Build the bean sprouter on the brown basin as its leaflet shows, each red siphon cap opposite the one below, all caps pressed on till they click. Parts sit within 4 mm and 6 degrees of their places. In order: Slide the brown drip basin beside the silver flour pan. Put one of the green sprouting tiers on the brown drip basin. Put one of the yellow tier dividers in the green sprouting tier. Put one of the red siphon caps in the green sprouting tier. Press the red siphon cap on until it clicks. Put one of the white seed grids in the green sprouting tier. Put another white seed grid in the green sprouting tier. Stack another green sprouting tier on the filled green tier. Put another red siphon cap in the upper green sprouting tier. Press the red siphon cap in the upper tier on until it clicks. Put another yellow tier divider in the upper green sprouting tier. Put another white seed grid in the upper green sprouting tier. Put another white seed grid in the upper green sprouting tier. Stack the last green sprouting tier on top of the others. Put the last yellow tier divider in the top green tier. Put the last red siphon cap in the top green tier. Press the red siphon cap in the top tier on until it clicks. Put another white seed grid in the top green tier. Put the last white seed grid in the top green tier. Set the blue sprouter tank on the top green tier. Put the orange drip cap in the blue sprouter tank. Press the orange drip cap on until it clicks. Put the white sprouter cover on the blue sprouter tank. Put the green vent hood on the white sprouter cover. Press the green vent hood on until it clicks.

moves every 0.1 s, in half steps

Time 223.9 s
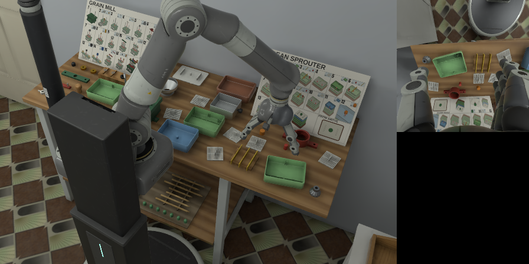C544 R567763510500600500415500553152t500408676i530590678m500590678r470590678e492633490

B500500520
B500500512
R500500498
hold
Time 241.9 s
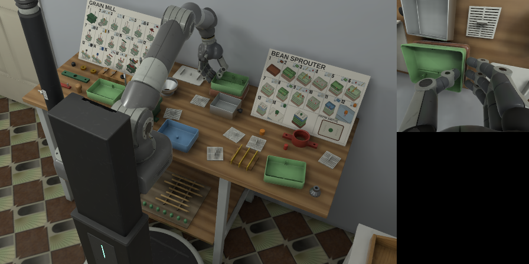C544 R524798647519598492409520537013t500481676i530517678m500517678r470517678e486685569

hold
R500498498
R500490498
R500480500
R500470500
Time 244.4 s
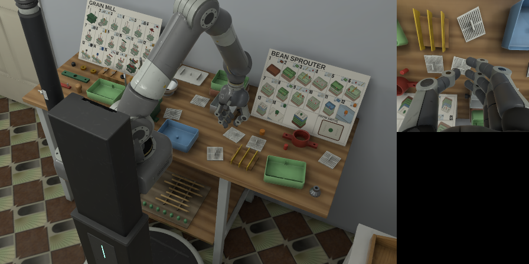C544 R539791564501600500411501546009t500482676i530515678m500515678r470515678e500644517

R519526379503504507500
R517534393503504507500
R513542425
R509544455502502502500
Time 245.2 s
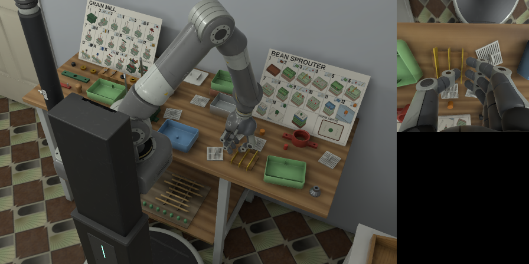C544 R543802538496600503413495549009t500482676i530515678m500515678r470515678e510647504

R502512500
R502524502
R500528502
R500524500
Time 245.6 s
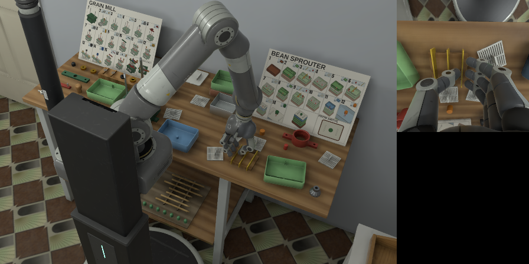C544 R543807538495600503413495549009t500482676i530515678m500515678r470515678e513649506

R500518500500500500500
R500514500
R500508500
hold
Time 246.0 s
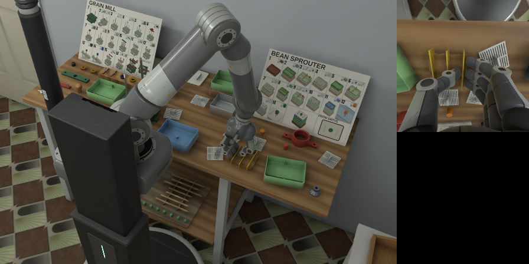C544 R543809538496600503413495549009t500483676i530515678m500515678r470515678e515651507

Rt500499500
hold
Rt500504500i500496500m500496500r500497500
Rt500505500i500495500m500495500r500496500
Ri500495500m500495500
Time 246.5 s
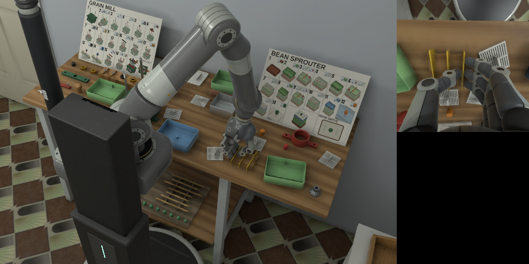C544 R543809538496600503413495549003t500486676i530512678m500512678r470513678e515651507

Rt500505500i500495500m500495500r500496500
R498500502t500500501i500495500m500499500r500496500
R500484500501500504500t500499500i500499500r500496501e494492489
R501464504503500507500t500502499i500498499m500498499r500500499e489484475
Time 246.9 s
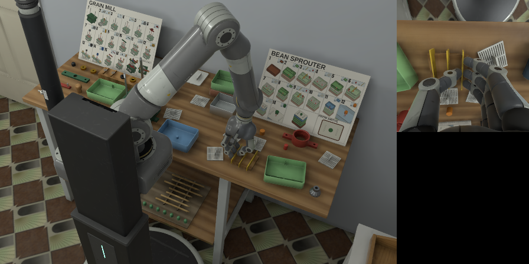C544 R543807539494600503413493549002t500485677i530509679m500510678r470510679e514651506

R501446525503500505500t500506497i500498498m500497499r500500499e476474485
R498440551t500510496i500496498m500495498r500499498
R498448585498496498500r500497498
R499458610496496497500r500496499
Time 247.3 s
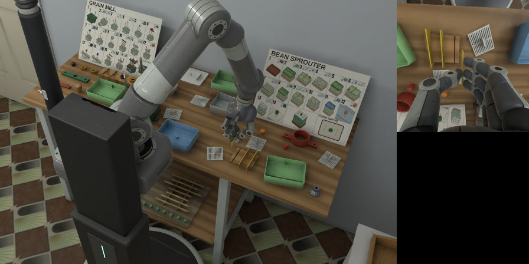C544 R543795553494600503412493547000t500488676i530509678m500510678r470511678e508645507

R499468620496496497500r500496499
R499474620499496496500
R497476622499496496500
R499474622499496496500
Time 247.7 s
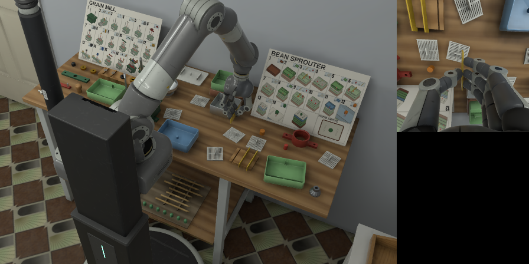C544 R542789580497600501411496545000t500488676i530509678m500510678r470511678e505648521

R498476624499496496500
R498476624499496496500
R499476622499496494500
R499478622499496494500
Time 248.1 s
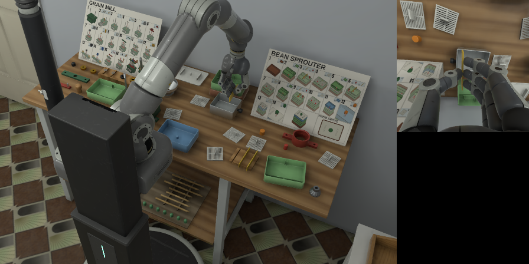C544 R542783607500600499409500542000t500488676i530509678m500510678r470511678e503656535

R498488624499496496500
R499500622499496496500
R499514610499496494500
R498524593
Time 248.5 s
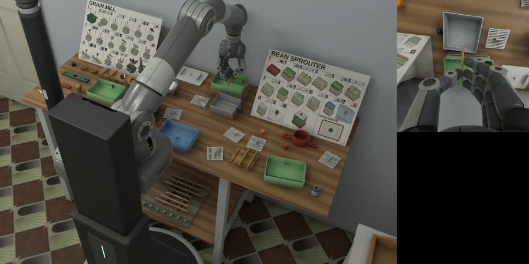C544 R541784633503600497408504539000t500488676i530509678m500510678r470511678e501671552

R500532563501498496500
R502534533
R501522515
R501510504
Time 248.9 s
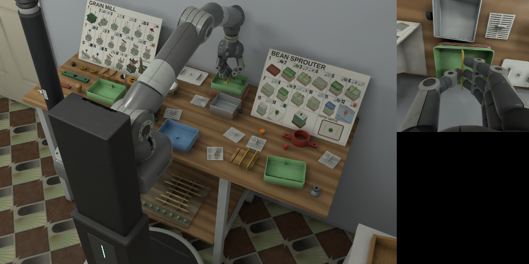C544 R541790640504600497408505539000t500488676i530509678m500510678r470511678e500681559

hold
R500502500
hold
hold
R500504500502502498500
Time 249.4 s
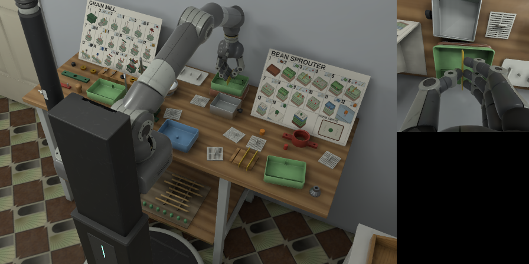C544 R541790640504600498408505539000t500488676i530509678m500510678r470511678e500682559

R500510500502506498500
R500514500
R500516500
R500514500
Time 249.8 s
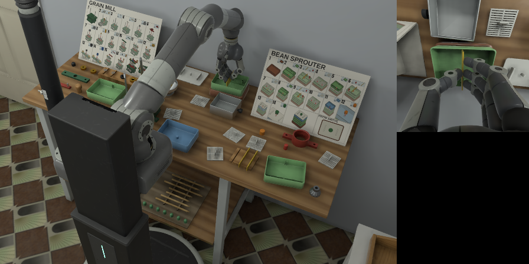C544 R541793640505600499409505541000t500488676i530509678m500510678r470511678e501682559

R500508500
R498504502
R496504501502500502500
R500504500504500509500
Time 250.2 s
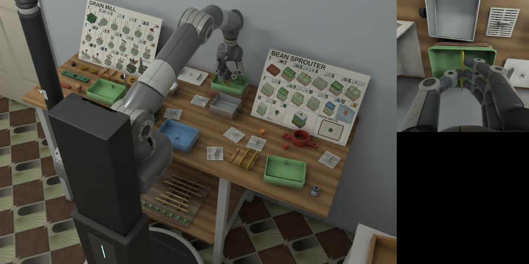C544 R541794640505600499409505541000t500488676i530509678m500510678r470511678e501683560

R507506497507500516500
R509508496507500518500
R507508497505500515500
hold
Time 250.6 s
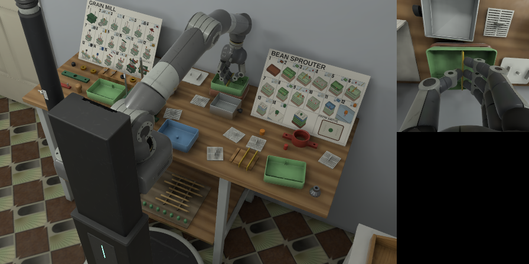C544 R541796640493600503409492541000t500488676i530509678m500510678r470511678e507686557

R502502498502500502500i500497499m500495498r500495498
hold
hold
R500504500
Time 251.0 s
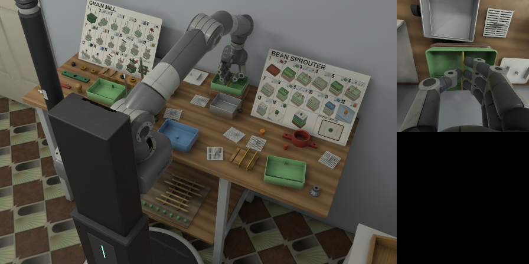C544 R542796640492600504409491541000t500488676i530509678m500510678r470511678e508686556

R500510500
R500512500
R500510500
R500506500
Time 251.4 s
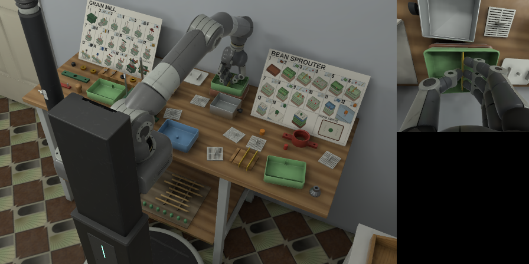C544 R542798640492600504409491541000t500488676i530509678m500510678r470510678e508688557

R500504500
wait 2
Rt500506498i500498500m500496499r500497499
Rt500502500i500499500m500499500r500499500
Rt500499500i500501500m500501500r500501500
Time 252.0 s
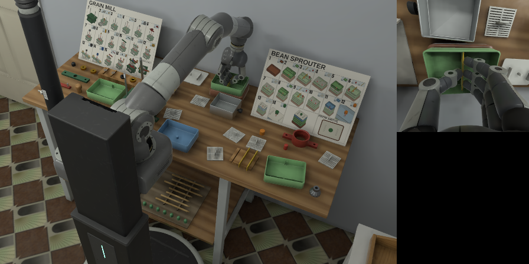C544 R542799640492600504409491541000t500487676i530509679m500510678r470511678e508688557

Rt500498500i500502500m500502500r500502500
Rt500497500i500504500m500503500r500504500
Rt500496500m500504500
Ri500504500
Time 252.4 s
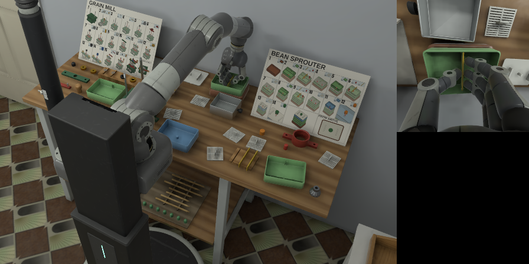C544 R542799640492600504409491541005t500485676i530512679m500513678r470514678e508688557

hold
hold
hold
hold
R500492500
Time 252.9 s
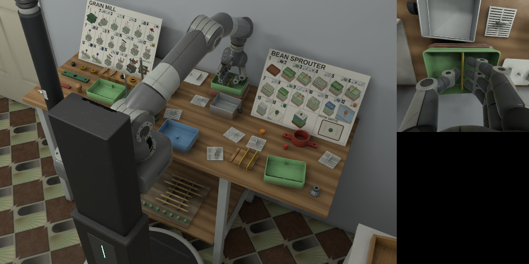C544 R542799640492600504409491541009t500482676i530515679m500515678r470515678e508688557

R500484500
R500474500
R500468500
R500466500
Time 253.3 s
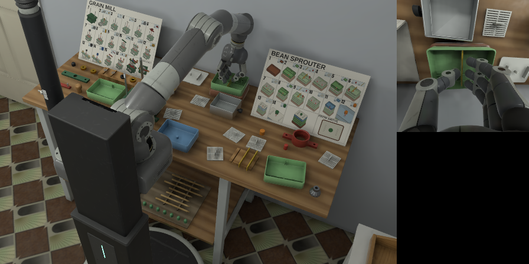C544 R542795640492600504409491541009t500482676i530515679m500515678r470515678e507685556

R500472498
R500486498
R500496500
hold
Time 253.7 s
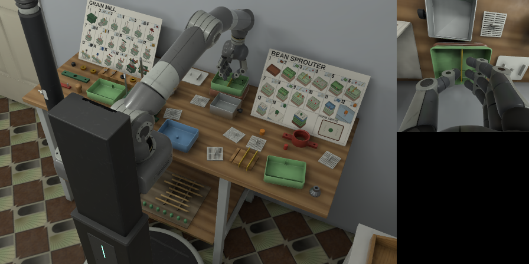C544 R542790640492600504409491541009t500482676i530515679m500515678r470515678e507683555

hold
R502480478500502500500t500493500i500508500m500508500r500508500
R505462452500504498500t500491500i500509500m500509500r500509500
R513466415500506498500
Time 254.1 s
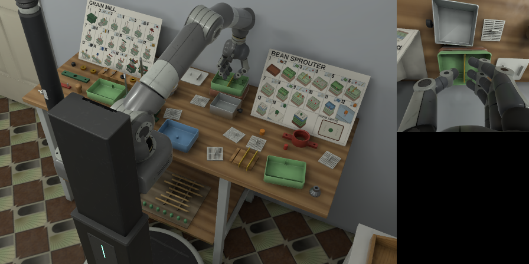C544 R543785633493600505410492543021t500477676i530522679m500521678r470521678e507676551

R518486385500508498500
R528502375500510500500
R535508374500510500500
R543514376500510498500
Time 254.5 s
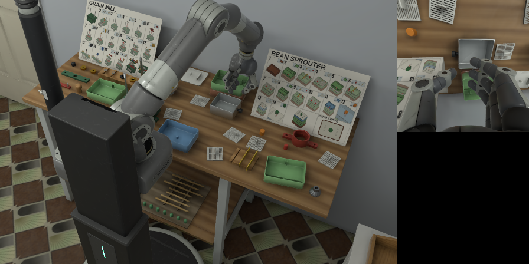C544 R549785608494600506413492549027t500474676i530524679m500524678r470524678e509661535

R550516379498510498500
R557518383498510498500
R567518389498510498500
R574518392500510498500
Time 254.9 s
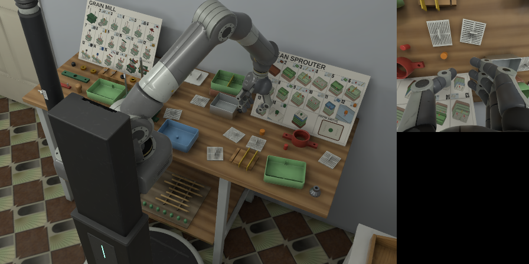C544 R562789583497600506417494555027t500474676i530524679m500524678r470524678e514656522

R581518396500512498500
R586518403498512498500
R591520410498510498500
R586528423498508498500
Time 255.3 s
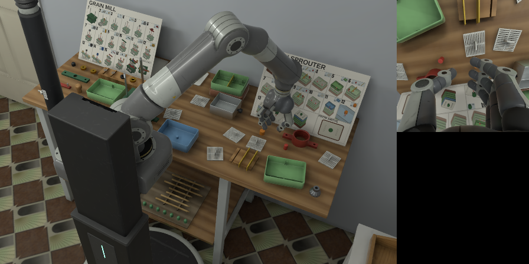C544 R583794559499600506422495563027t500474676i530524679m500524678r470524678e522660511

R578536436500508498500
R555542458
R533542476500502498500
R514524491
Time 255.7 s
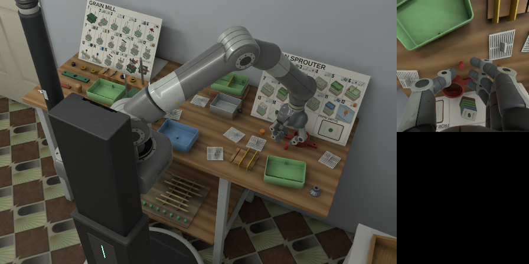C544 R594803550500600507424495565027t500474676i530524679m500524678r470524678e530669507

R502506498
hold
hold
R500512502498500498500
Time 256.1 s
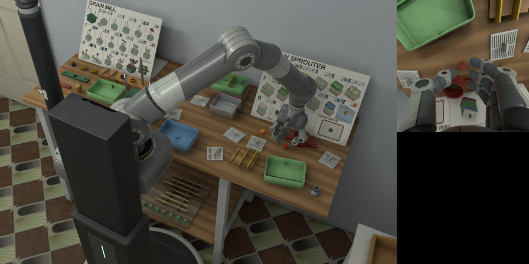C544 R595803550501600507424496565027t500474676i530524679m500524678r470524678e530669507

R498524502
R498528500
R500524498
R500520500
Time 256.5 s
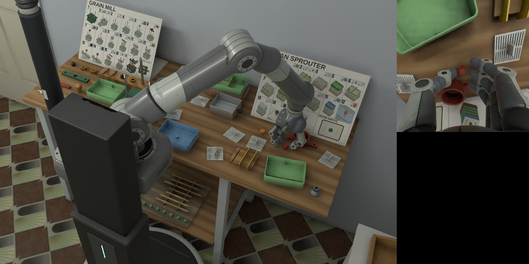C544 R594809550501600506424497565027t500474676i530524679m500524678r470524678e532672509

R500514500
R500506500
hold
hold
Rt500506500i500493500m500494500r500495500
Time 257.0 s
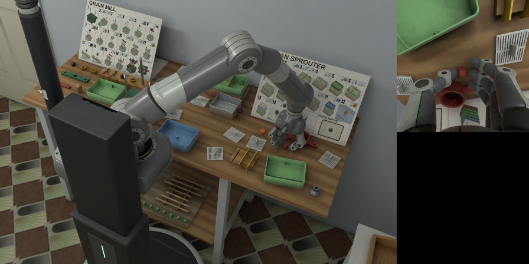C544 R594810550501600506424497565027t500474676i530524679m500524678r470524678e532673509

hold
Rt500506500m500494500r500495500
Rt500503499i500498499m500498499r500499499
Rt500505498i500497499m500497499r500497499
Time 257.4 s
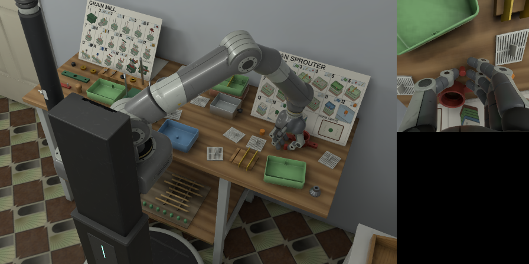C544 R594810550501600506424497565015t500480676i530517678m500518678r470519678e532673509

Rt500502500i500499500m500499500r500498500
R500490500i500499500r500501500
R500470500t500502499i500499499m500498499r500501500
R488450510t500505498i500497499m500497499r500499500
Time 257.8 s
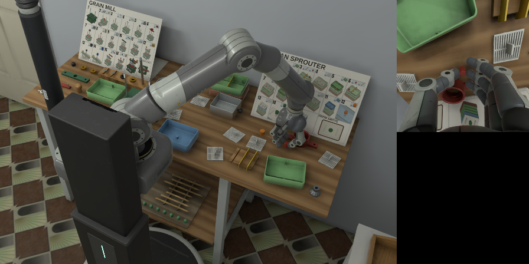C544 R594806551501600506424497565013t500481676i530515678m500517678r470519678e531671508

R468438528498498498500t500504498i500498499m500498499r500499500
R447440555496494497500m500498499r500498500
R428450578494490497500m500497499
R421462593493490495500t500502500
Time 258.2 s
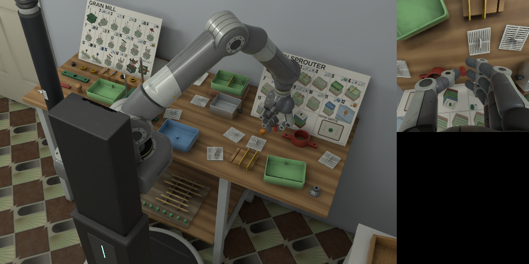C544 R583795561504600504421500562012t500483675i530514677m500518678r470517678e521661514

R423468601493490493500
R429470604495490495500e446484567
R434472609495488495500e451492566
R443472613495488493500t500501499
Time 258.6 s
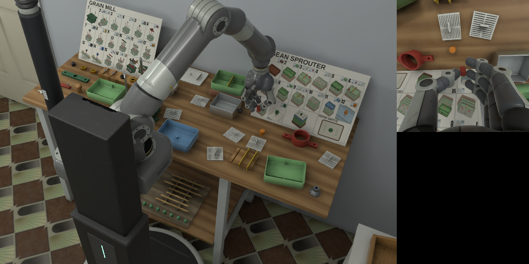C544 R566787587509600500416508554012t500482675i530514677m500517678r470517678e509656528

R449472616495488493500m500498500r500501500
R459474618495488493500t500499500i500500501
R466474622495488493500
R474482625495490493500t500501500m500497499
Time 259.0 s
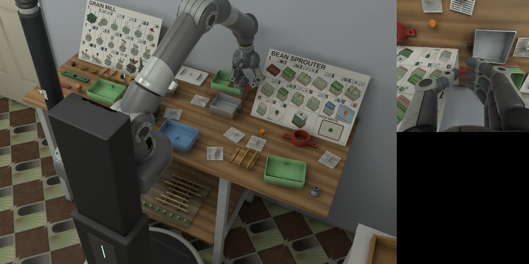C544 R557781614515599498412514546013t500481675i530514678m500517678r470517678e502661542

R481498627498490491500
R489514620498490491500m500498499
R495526609497490493500
R500534584499492494500t500501500
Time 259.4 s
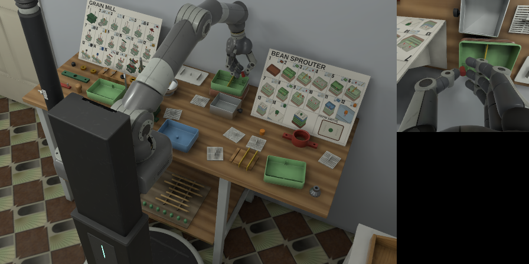C544 R554785640520598496410520539012t500481676i530514678m500517678r470517678e498679559

R503538549i500501500
R503528525502498498500m500499500
R504516511502498498500r500501500
hold
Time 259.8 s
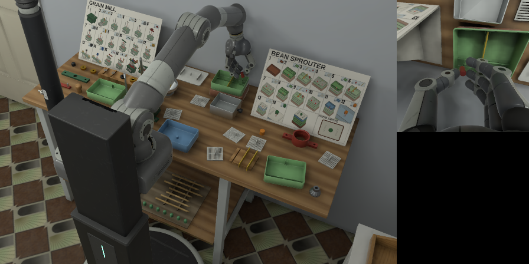C544 R554790645521598496410521538013t500481676i530515678m500517678r470518678e498689564

R500502500
Rt500501500
hold
Rt500501500
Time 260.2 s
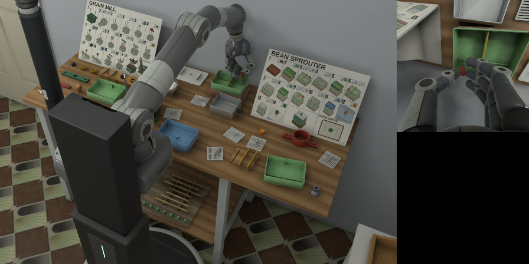C544 R554790645521598497410521538013t500481676i530515678m500517678r470518678e498689564

R502502500500500502500t500500499
R502510498501500506500
R502516498501500506500
R502516498501500504500t500501500
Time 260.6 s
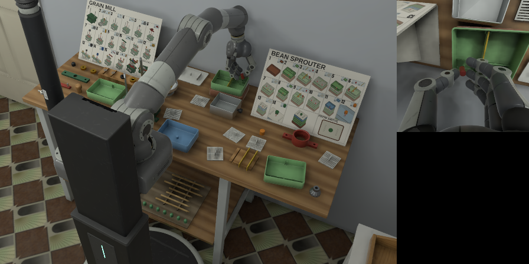C544 R555793645518598497409518538013t500481675i530515678m500517678r470518678e500691564

R500514500t500503500i500499500m500497499r500499500
R500510500t500504499i500498499r500498500
R500508500
R500508500t500502499r500499500
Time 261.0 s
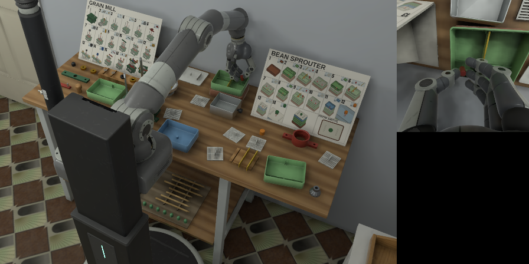C544 R555795645517598497409517538012t500482675i530514678m500517678r470517678e500693564

R500508500t500501500
Ri500501500m500498499r500501500
Rt500500501
hold
